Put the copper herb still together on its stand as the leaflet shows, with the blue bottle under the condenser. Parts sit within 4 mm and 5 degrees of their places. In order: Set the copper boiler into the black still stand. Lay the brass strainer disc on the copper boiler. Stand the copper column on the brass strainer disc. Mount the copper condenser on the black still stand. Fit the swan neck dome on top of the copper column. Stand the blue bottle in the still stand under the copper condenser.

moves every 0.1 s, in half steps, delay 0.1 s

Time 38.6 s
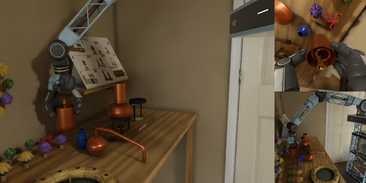C510 R419560501498599514400497509076t500450675i530541678m500550678r470539678e507415484

R556402469498520499500e536394491
R565408469498522499500e539394486
R568410473499524497500e543400486
R575412485499524497500e551406489
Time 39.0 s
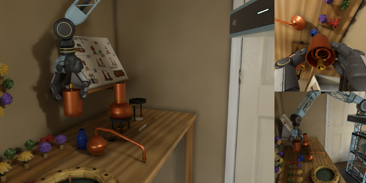C510 R432542495500599514403497524076t500450675i530541678m500550678r470539678e515393481

R579414497499526497500e559410491
R582418512498526499500
R580422525498526499500
R578426540498526499500
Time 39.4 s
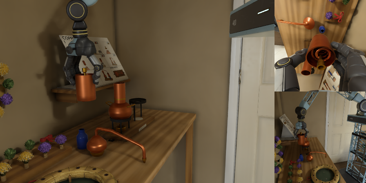C510 R446527496502599514408496539076t500450675i530541678m500550678r470539678e524379479

R577432551499526497500
R577438563499526497500e568454508
R575446569499526497500e566464514
R572456578500526500500
